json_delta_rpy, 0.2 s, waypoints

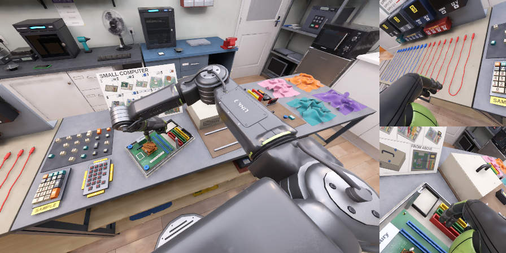R 499 -72 97, 0 0 -100, 40 -92 0, 69, tips 15 4 124, 24 88 126, 6 88 125, -10 41 63, -22 40 57. L 349 470 219, 0 0 -100, -82 -57 1, 96, tips 15 12 123, 21 -106 124, 4 -106 125, -13 -107 122, -28 -104 102. Base. Head -28 48. Camera 92 -34 571, 59 -32 -74, -47 -88 0

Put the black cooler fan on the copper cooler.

{"right": {"position": {"x": 12.4, "y": -46.3, "z": 18.9}, "rotation": {"roll": 0.0, "pitch": 0.1, "yaw": 6.0}, "grip": 0.70, "thumb": {"thumb_x": -0.2, "thumb_y": 0.7, "thumb_z": 0.0}, "index": {"index_x": 0.0, "index_y": -0.4, "index_z": 0.0}, "middle": {"middle_x": 0.0, "middle_y": 0.3, "middle_z": -0.1}, "ring": {"ring_x": 0.0, "ring_y": 0.0, "ring_z": 2.0}, "little": {"little_x": 0.1, "little_y": -0.4, "little_z": 1.4}}, "left": {"position": {"x": 0.2, "y": -0.4, "z": 0.2}}, "base": {"forward": 0.1, "left": 0.2, "turn_left": 0.0}}
